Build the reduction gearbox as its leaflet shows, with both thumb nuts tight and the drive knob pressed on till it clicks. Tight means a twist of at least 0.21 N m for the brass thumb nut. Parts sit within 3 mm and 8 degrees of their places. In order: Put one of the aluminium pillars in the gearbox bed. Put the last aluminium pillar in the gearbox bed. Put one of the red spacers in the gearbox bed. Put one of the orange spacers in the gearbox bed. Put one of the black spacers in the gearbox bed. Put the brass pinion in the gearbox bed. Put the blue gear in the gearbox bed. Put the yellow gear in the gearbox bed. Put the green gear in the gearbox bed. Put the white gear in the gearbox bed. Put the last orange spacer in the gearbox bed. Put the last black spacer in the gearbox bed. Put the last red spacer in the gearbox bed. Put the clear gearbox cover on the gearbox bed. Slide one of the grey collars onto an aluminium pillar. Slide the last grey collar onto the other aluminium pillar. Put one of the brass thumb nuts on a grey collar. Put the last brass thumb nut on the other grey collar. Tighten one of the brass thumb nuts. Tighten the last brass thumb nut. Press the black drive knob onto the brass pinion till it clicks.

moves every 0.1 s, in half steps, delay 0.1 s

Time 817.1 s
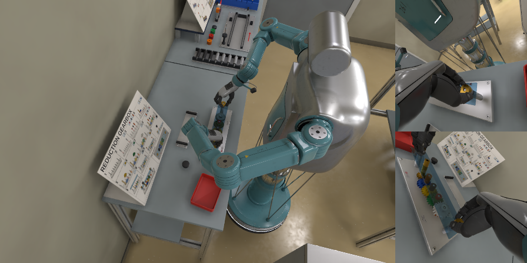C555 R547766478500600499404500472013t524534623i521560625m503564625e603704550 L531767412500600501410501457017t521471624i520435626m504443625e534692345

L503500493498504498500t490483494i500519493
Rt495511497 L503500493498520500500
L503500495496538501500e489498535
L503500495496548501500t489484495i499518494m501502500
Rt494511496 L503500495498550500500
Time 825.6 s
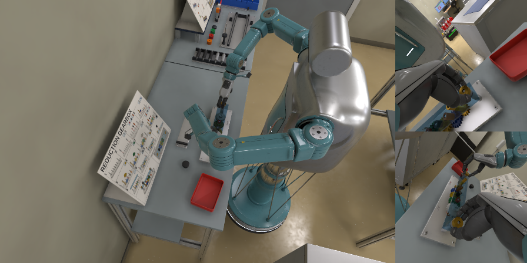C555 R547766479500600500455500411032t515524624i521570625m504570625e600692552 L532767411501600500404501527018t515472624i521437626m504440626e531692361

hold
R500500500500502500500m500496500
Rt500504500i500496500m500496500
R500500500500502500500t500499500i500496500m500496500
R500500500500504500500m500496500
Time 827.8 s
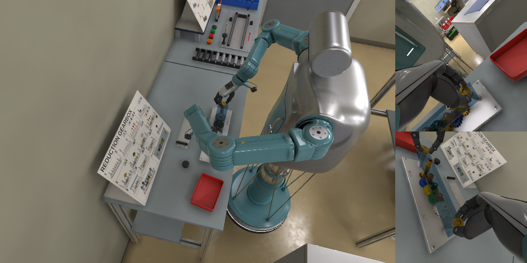C555 R548766478500600500405500467022t511529624i522563625m503567626e605706551 L532767411500600500403501526022t515474624i521436626m503439626e531692361

R499480506500500500500t500495500i499504500m500505500 L500502500500448500500t500504500i500496500m500495500
R502464510500498500500t502491500i499510500m501507500 L498500500500416500500t500509500i500491499m501487499
R508452517500490500500t503493500i499510500m501505499 L500500500500400500500t500513500i500486500m501483500e518500416
R515448529500480498500t503495500i500506500 L500500498500396500500t500510500m501486500
R523448550500470498500t503498500 L498498500500396500500t500505500i500493500e529490411
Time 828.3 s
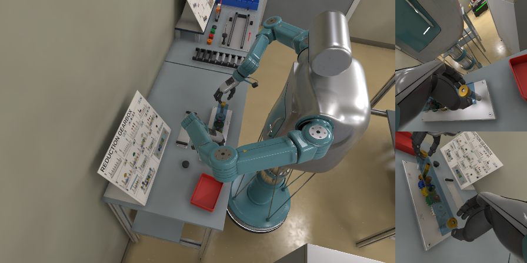C555 R548759481500600500406500465038t512521624i521573625m504574626e607702553 L532767411500600499404500472040t515482625i521427625m504427625e533692349

R528452561500464500500 L500498500502396500500
R524460554500468500500 L500498500502398502500e533478427
R519468539500476500500 L500500498500402502500
R509482521500486498500 L500500500500416500500
L502500502502432500500
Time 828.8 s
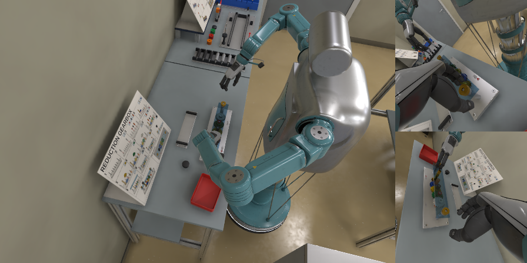C555 R554748493500600500419500441040t515519624i521575625m504575625e623689560 L531767410500600499465498406053t515487624i521420625m504419626e540687329

R498500502500500500500 L502498502502440500500e516500478
L500490502502452500500e522520470
L498478500502474500500e519516475
L491472496500488500500
L482480492500486500500
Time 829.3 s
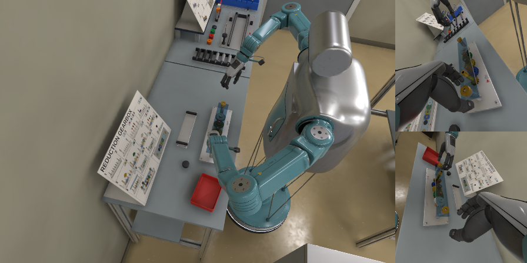C555 R555747494500600500420500440040t515519624i521575625m504575625e624688560 L531765411500600500512500401053t515487624i521420625m504419626e545687322

L471494490500478500500
L464512486500472500500
L457524483500468500500
L455528481500466500500
L455530481500466500500
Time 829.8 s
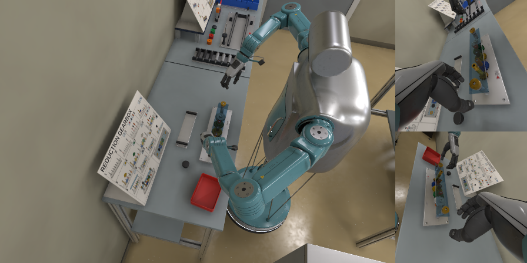C555 R555747494500600500420500440040t515519624i521575625m504575625e624688560 L524765408501600500532500405053t515487624i521420625m504419626e547688320

L455530481500466502500
L453532482500466502500
L453532482500466500500
L455530481500466500500
L455530481498466500500
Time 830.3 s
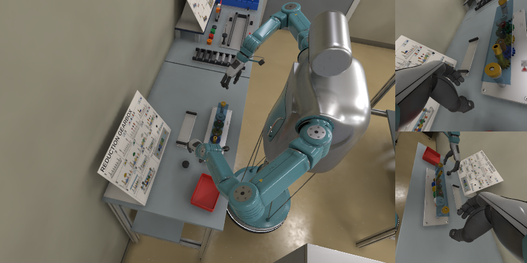C555 R555747494500600500420500440040t515519624i521575625m504575625e624688560 L511773403501600500560500420053t515487624i521420625m504419626e548695321

L457528483498468502500
L464524486500474502500
L475516491500482500500
L489508496500490500500
L498502498
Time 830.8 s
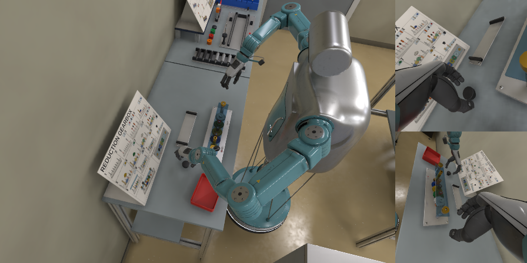C555 R555747494500600500420500440040t515519624i521575625m504575625e624688560 L501779399501600500578499438053t515487624i521420625m504419626e547701323

hold
hold
L498510500t501494500i500505500m500506500e495500505
L498522500498500502500e495506507
L498526502i500505500
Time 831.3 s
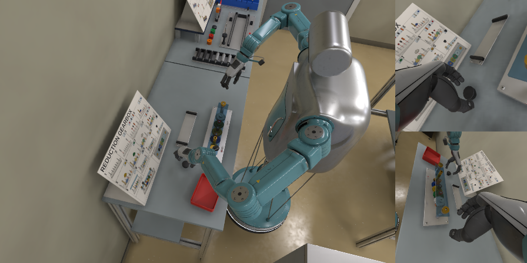C555 R555747494500600500420500440040t515519624i521575625m504575625e624688560 L501780399501600500579499439051t515486625i521420625m504420626e547701323

L500524502t500496500i500505500m500506500
L500514500t500496500i500505500m500506500
L500508500t500496500i500505500m500506500
Lt500496500i500505500m500506500
Lt500496500i500505500m500506500
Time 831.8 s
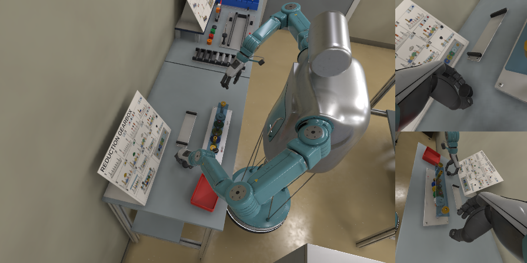C555 R555747494500600500420500440040t515519624i521575625m504575625e624688560 L501785399500600499579500439035t515479625i521429625m505430626e547704325

Lt500499500i500505500m500506500
Lt500497499i500502499m500501499
Lt500490498i500504499m500502498
L500498498t501484496i500506498m500503498
L502486500t501484496i500508498
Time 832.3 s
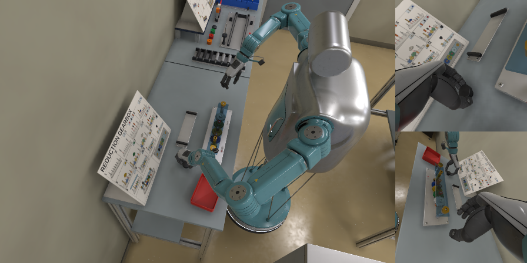C555 R555747494500600500420500440040t515519624i521575625m504575625e624688560 L501785399500600499579500439030t515478624i521432625m504434626e547704325

L505468503i500509498m500506499
L515444513t501488498i499508498
L530428524t500491498i499507498m500505498
L550430540
L566442549t501488498
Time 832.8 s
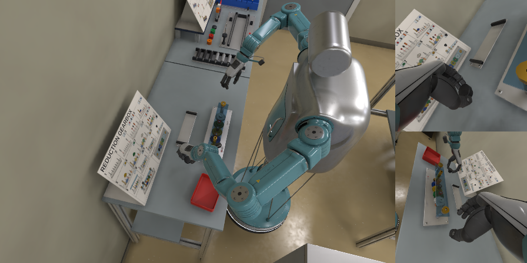C555 R554747494500600500420500440040t515519624i521575625m504575625e624688560 L504775401499600500579500439029t515476624i521432625m504434626e547700323

L572450556t501486497i500508498e485494518
L572452556t501484496m500505498e479494527
L572452558e475498534
L572454556e473502543
L569466554t501486497i499509498
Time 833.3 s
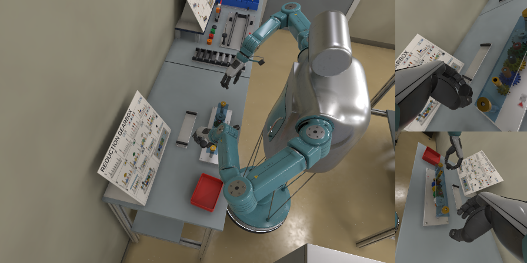C555 R555747494500600500420500440040t515519624i521575625m504575625e624688560 L522760415499600500579500439028t515476624i521432625m504434625e543698328

L562482550
L540506532
L517524513
R500500498 L504522501t501488497i500508498
L500510500502502500500t501490498i500506499m501504499
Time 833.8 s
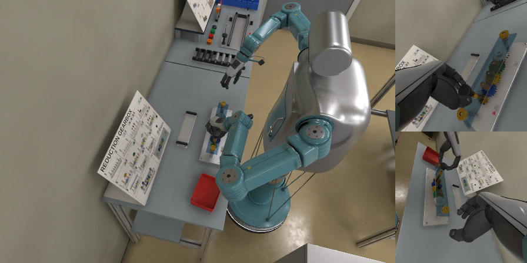C555 R555747495500600500420500440040t515519624i521575625m504575625e624688560 L535758425499600499579500439028t515476624i521432625m504434625e539703338

hold
hold
L491504504492500490500t500490498m500504499
L484508510485500479500
L486506511487500478500t500489498i499507498
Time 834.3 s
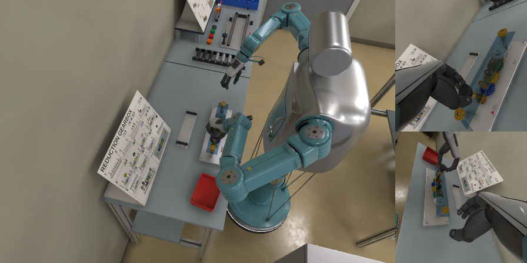C555 R555747494500600500420500440040t515519624i521575625m504575625e624688560 L535760425502600498579497438029t516476624i521432626m505433626e539703339

L493506506491500486500t501490498
hold
L500504500
L503502497500500500500
L507502496
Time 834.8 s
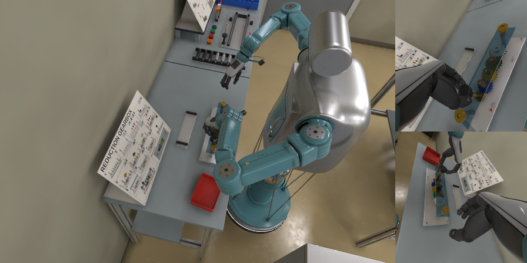C555 R555747494500600500420500440040t515519624i521575625m504575625e624688560 L533761426513599490578484439029t515477624i521432625m504434626e537701343

L507502496503500503500
L505504497506500507500e504502491
L505506495511500514500
L505506495515500519500
L503504497512500516500t500489498
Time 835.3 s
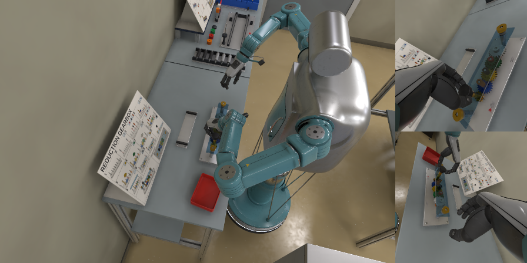C555 R554747494500600500420500440040t515519624i521575625m504575625e624688560 L534762426508600495578491438029t515477624i521432625m504434626e538702341

hold
hold
L500500500
Lt501487497i500508498m500505498
L500502500t502481495i500512497m500507497
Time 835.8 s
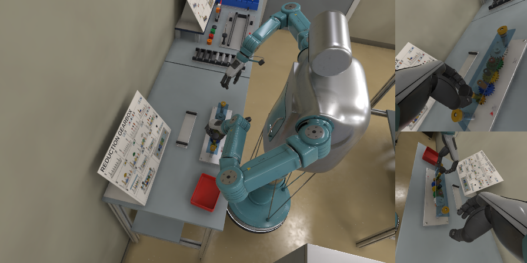C555 R554747494500600500420500440040t515519624i521575625m504575625e624688560 L535763425501600500579499438029t515477624i521432625m504434626e540704338

L500508500t502479494
L500512500i500513496m501508497
L500512500
L500514500t502478494i499514496
L500518500t502475493i499515496m500509498
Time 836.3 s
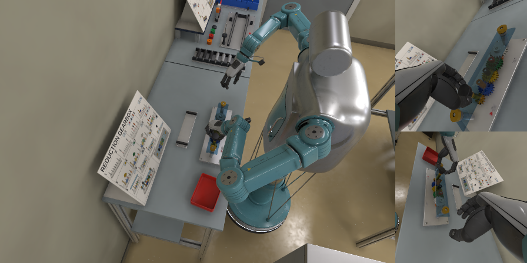C555 R555747494500600500420500440040t515519624i521575625m504575625e624688560 L535764426501600500579500438028t515476624i522433625m504434625e540705338

L500520500498500498500t502472491i499516495m500509497
L500522498t503471491i499517495m500510497
L500522498
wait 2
L500512498t503472491i499515495m501509497
L500502498t502475493i499513496m501507498
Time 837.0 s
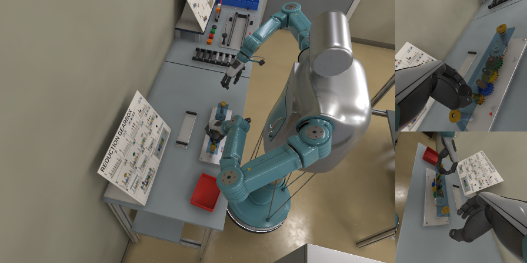C555 R555747494500600500420500440040t515519624i521575625m504575625e624688560 L535764426500600500578500438027t515477624i521434625m504435625e540706339

L500498500t502477494i499512497
L500494500t502479495i499511497m500507498
L500492500t502480495
L500490500t501487497i499508498m500505498
hold
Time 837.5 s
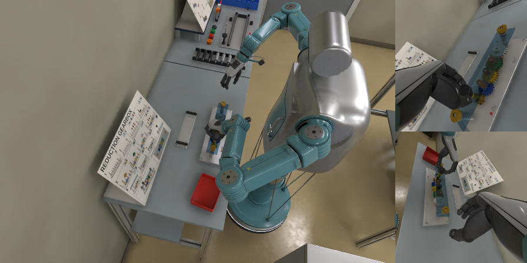C555 R554747494500600500420500440040t515519624i521575625m504575625e624688560 L535763426501600499579499438028t515476624i521433625m504434626e540705339

Lt501488497i500507498
hold
hold
L500502500i499507498
L500506500
L500508500e497496503
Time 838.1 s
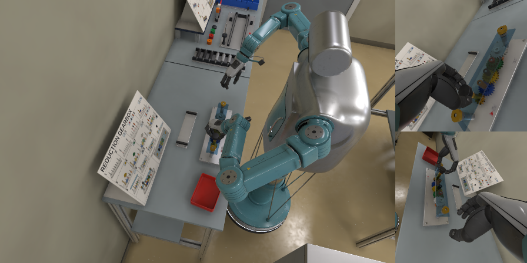C555 R554747494500600500420500440040t515519624i521575625m504575625e624688560 L534763426501600499579499438028t515477624i521433625m504434625e540705339

L500506500e497496503
hold
hold
Lt500491499i500505499m500503499
Lt500497500i500502500m500501500
Lt500501500i500499500m500499500
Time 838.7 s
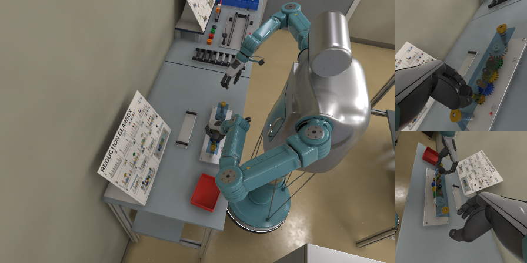C555 R554747494500600500420500440040t515519624i521575625m504575625e624688560 L535764426501600499579499438029t515478624i521433625m504434625e539704339

Lt500501500i500498500
L500500500t500501500i500498500m500498500
L500498500t500502500i500497500m500497500
L500496500t500505500i500494500m500492500
L500492500t500508500i500492500m500489500
L500478498t500505500i500493500
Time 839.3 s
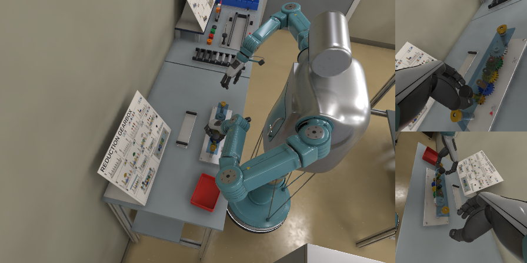C555 R554747494500600500420500440040t515519624i521575625m504575625e624688560 L535763426501600499579499438039t515482625i521428625m504428626e539704339

L498464490t500502500
L489454461m500499500
L480450429t500499500
L473456406500500502500
L473464397e565450397
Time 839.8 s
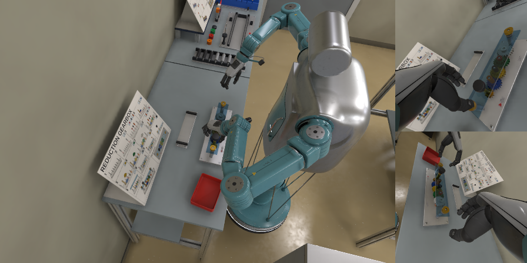C555 R554747494500600500420500440040t515519624i521575625m504575625e624688560 L532753415501600499578499438048t515485625i521422625m504422626e542698330

L473468397e575450403
L472470402e580456417
L479476423
L486484448
L492492475
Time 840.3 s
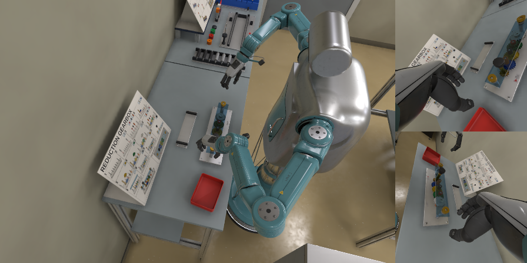C555 R555747494500600500420500440040t515519624i521575625m504575625e624688560 L525745392500600500578500438048t515485625i521422625m504422626e560686307

hold
hold
L500502500
hold
hold
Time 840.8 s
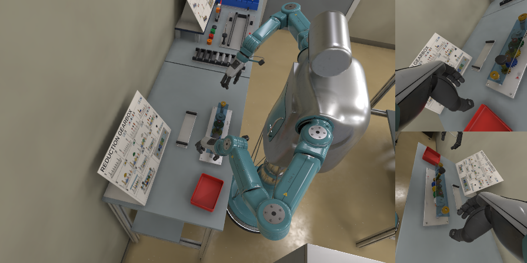C555 R555747494500600500420500440040t515519624i521575625m504575625e624688560 L524745390500600499578500438048t515485625i521422625m504422626e563685305

hold
hold
hold
hold
hold
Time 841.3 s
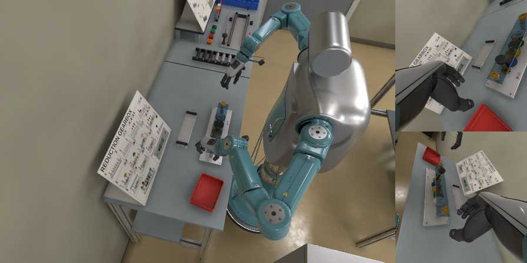C555 R554747494500600500420500440040t515519624i521575625m504575625e624688560 L524745390500600499579500438048t515485625i521422625m504422626e563685305

done
